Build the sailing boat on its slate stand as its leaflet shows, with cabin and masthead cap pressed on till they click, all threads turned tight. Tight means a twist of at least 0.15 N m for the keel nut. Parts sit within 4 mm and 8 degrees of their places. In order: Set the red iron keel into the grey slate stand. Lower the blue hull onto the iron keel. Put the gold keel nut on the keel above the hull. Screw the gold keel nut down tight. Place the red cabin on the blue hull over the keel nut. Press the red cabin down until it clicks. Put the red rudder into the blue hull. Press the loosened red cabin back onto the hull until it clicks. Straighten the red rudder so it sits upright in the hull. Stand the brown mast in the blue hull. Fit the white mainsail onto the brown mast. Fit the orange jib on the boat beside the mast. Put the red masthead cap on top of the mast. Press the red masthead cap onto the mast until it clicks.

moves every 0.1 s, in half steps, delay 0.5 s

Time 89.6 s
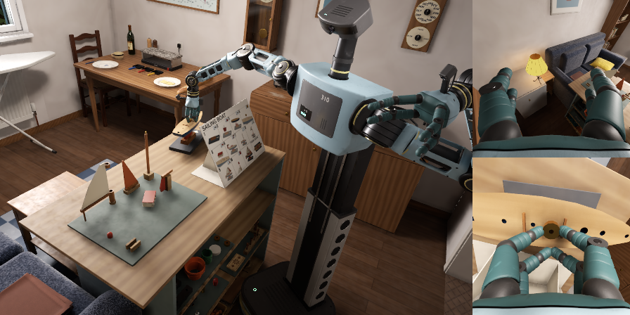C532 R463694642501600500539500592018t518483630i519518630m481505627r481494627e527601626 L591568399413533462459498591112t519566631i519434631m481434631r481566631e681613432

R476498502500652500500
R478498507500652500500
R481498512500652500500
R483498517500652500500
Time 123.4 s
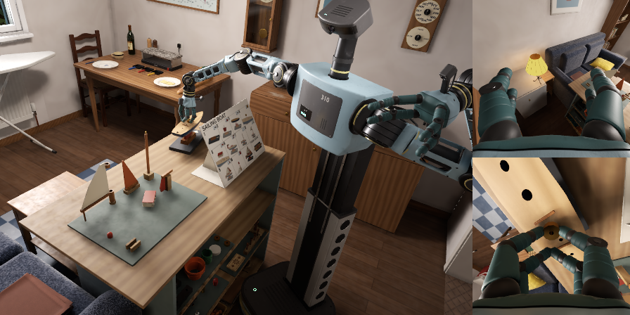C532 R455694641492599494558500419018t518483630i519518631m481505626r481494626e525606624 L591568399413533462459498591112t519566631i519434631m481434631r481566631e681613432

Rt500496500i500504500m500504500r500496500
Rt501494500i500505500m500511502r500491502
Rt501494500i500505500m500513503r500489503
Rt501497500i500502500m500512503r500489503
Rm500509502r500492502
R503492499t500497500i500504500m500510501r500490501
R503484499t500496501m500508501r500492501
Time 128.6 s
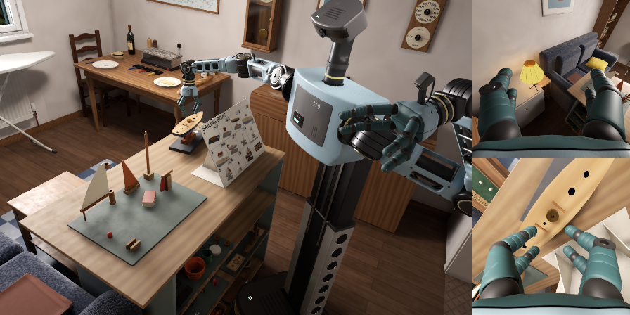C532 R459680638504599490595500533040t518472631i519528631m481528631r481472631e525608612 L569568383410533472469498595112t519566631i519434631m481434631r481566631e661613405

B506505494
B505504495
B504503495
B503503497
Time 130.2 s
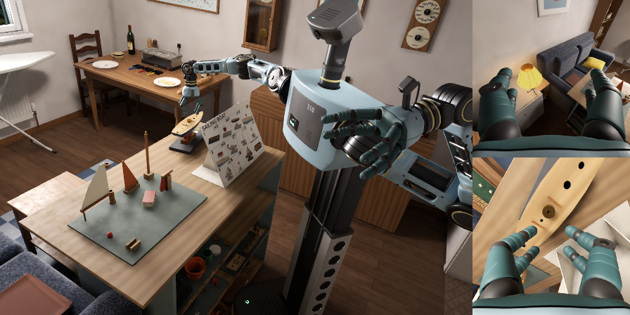C532 R461680637503599490596500528040t518472631i519528631m481528631r481472631e525607608 L559568377409533476474498596112t519566631i519434631m481434631r481566631e652613396

B503502498
B503502497
B502503497
B503503497
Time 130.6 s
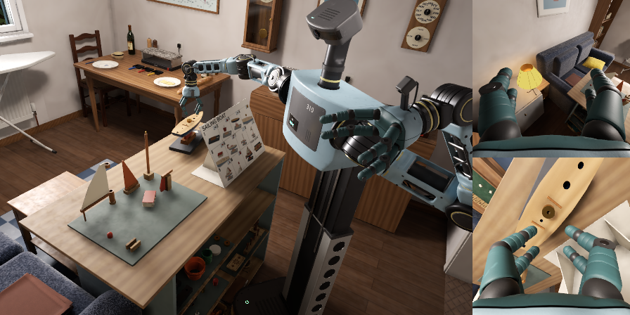C532 R461680637503599490596500528040t518472631i519528631m481528631r481472631e525607608 L558568376409533476474498597112t519566631i519434631m481434631r481566631e651613395

B503503497
B504503496
B504503496
B504503496
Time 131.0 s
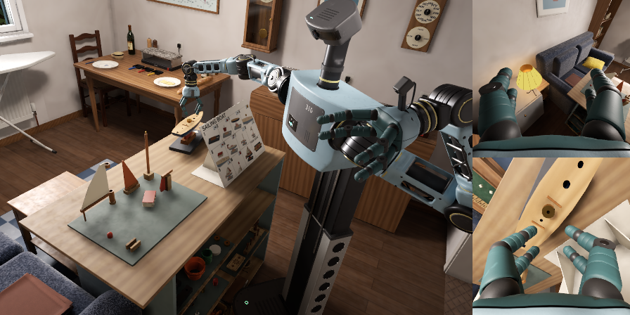C532 R461680637503599490596500527040t518472631i519528631m481528631r481472631e526607607 L556568375408533477475498597112t519566631i519434631m481434631r481566631e650613393

B504503497
B504503496
B504503496
B504503496
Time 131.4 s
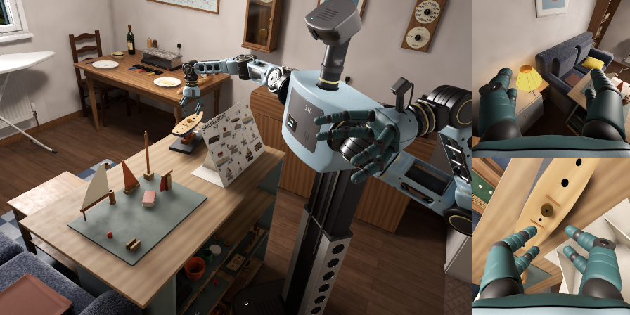C532 R462680637503599490597500526040t518472631i519528631m481528631r481472631e526607606 L554568374408533478476498597112t519566631i519434631m481434631r481566631e647613391

B505504496
B505504495
B505504495
B504503496
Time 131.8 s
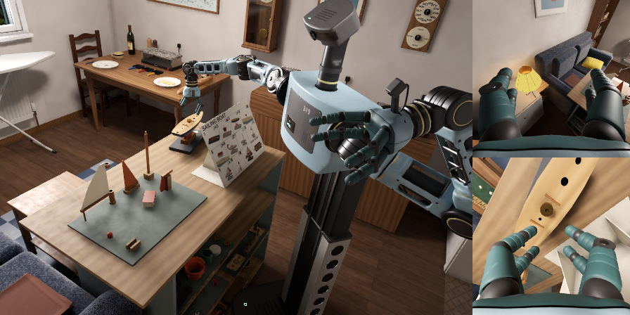C532 R462680636503599490597500525040t518472631i519528631m481528631r481472631e526607605 L551568373408533479477498597112t519566631i519434631m481434631r481566631e645613388

B504503496
B504503496
B504504496
B504504496
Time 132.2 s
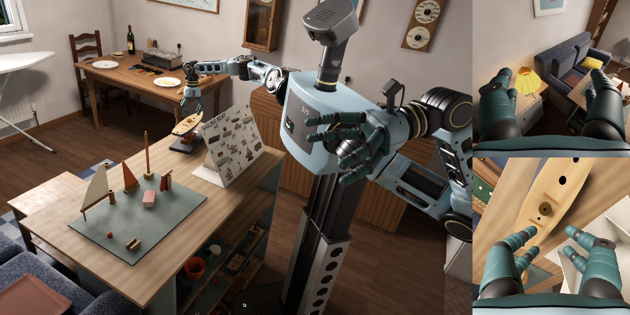C532 R463680636503599490597500524040t518472631i519528631m481528631r481472631e526607604 L548568371408533480478498598112t519566631i519434631m481434631r481566631e642613386

B504503496
B505503496
B504503496
B504503496
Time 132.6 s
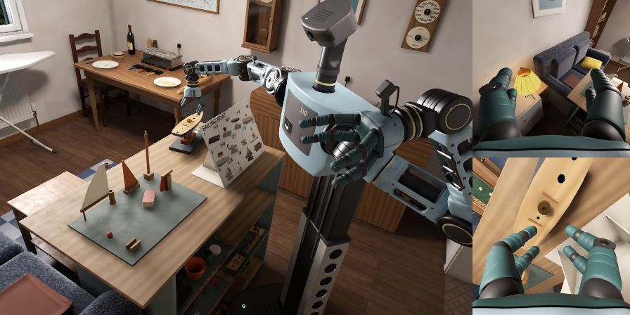C532 R463680636503599490597500523040t518472631i519528631m481528631r481472631e526607603 L546568370407533481479498598112t519566631i519434631m481434631r481566631e640613383

B503503497
B504503497
B503502497
B503502497
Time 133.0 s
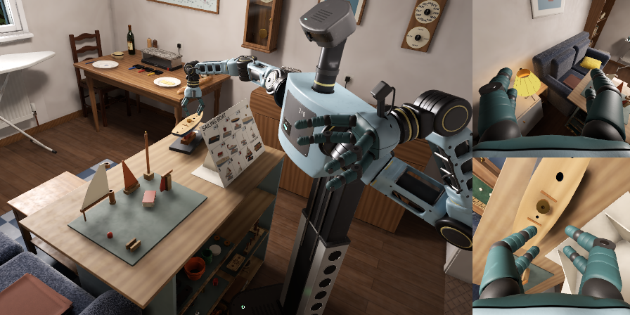C532 R464680635502599490598500521040t518472631i519528631m481528631r481472631e526607602 L543568368407533482481498598112t519566631i519434631m481434631r481566631e637613381

B502502497
B503502498
B502502498
B502501498
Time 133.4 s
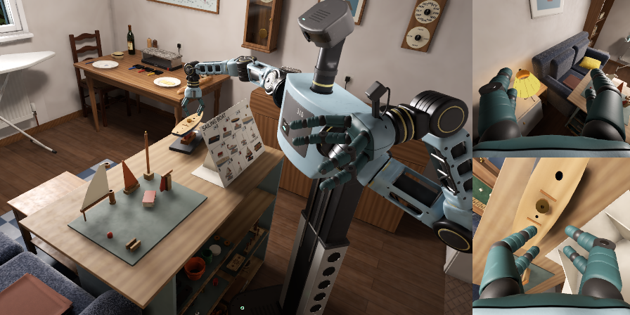C532 R464680635502599490598500520040t518472631i519528631m481528631r481472631e526607601 L541568367407533483481498598112t519566631i519434631m481434631r481566631e635613379

B501501498
B502501499
hold
hold
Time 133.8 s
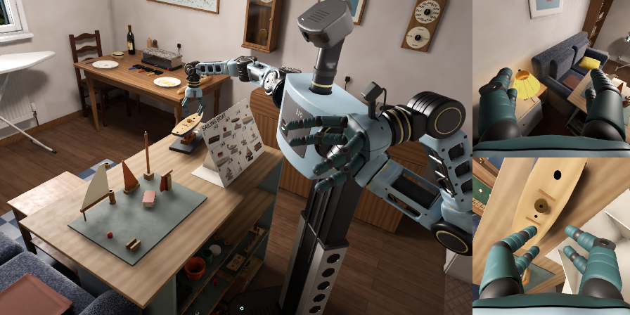C532 R464680635502599490598500520040t518472631i519528631m481528631r481472631e526607600 L539568367407533484482498598112t519566631i519434631m481434631r481566631e634613377

B500500499
B501501499
B503503496
B506505495
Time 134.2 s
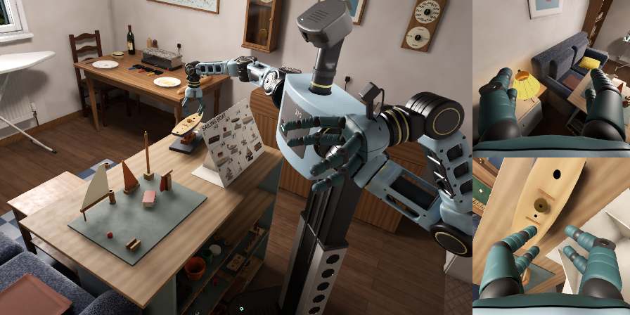C532 R465680635502599490598500519040t518472631i519528631m481528631r481472631e526607600 L538568366407533484483498598112t519566631i519434631m481434631r481566631e633613377

B505504495
hold
hold
hold
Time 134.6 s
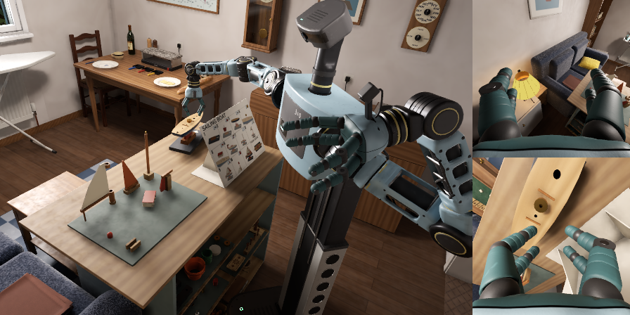C532 R465680635502599490598500519040t518472631i519528631m481528631r481472631e526607599 L538568366407533484483498598112t519566631i519434631m481434631r481566631e632613376

hold
hold
hold
hold
